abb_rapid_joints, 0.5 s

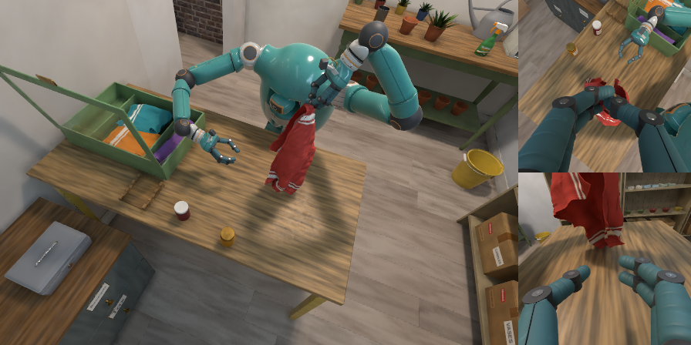R joints 73 59 -51 90 145 -61 10, 489 -44 142, -21 93 -29, 98 22 -1, 36, tips 0 -27 145, 12 26 147, -12 26 146. L joints 129 79 -41 100 -62 106 -67, 411 185 488, 35 -35 -87, -70 -71 1, 0, tips 0 3 143, 12 4 143, -12 -4 147. Torso joints 418. Base. Camera 1080 342 1021, -53 -23 -81, -52 85 9
T_ROB_R: MoveAbsJ [72.6,59.1,-50.7,90.1,144.7,-60.8,9.6], vmax, fine, tool0;
T_ROB_R: g_MoveTo 35.8;
T_ROB_R: Set_thumb [0.0,-27.2,145.4];
T_ROB_R: Set_index [11.5,25.9,146.8];
T_ROB_R: Set_middle [-11.5,25.6,146.3];
T_ROB_L: MoveAbsJ [128.5,78.8,-40.6,100.4,-62.0,106.5,-66.6], vmax, fine, tool0;
T_ROB_L: g_MoveTo 0.0;
T_ROB_L: Set_thumb [0.0,2.9,143.2];
T_ROB_L: Set_index [11.5,3.9,142.7];
T_ROB_L: Set_middle [-11.5,-3.9,147.0];
Set_torso [418.5];
Set_base [0.0,0.0,0.0];

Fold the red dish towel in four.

T_ROB_R: MoveAbsJ [72.8,58.6,-50.8,89.3,144.6,-61.5,9.3], vmax, fine, tool0;
T_ROB_R: g_MoveTo 35.7;
T_ROB_R: Set_thumb [0.0,-27.3,145.3];
T_ROB_R: Set_index [11.5,26.0,146.7];
T_ROB_R: Set_middle [-11.5,25.7,146.3];
T_ROB_L: MoveAbsJ [127.9,78.8,-40.1,100.3,-62.5,106.4,-69.8], vmax, fine, tool0;
T_ROB_L: Set_thumb [0.0,-13.2,133.8];
T_ROB_L: Set_index [11.5,11.2,137.7];
T_ROB_L: Set_middle [-11.5,13.7,137.8];
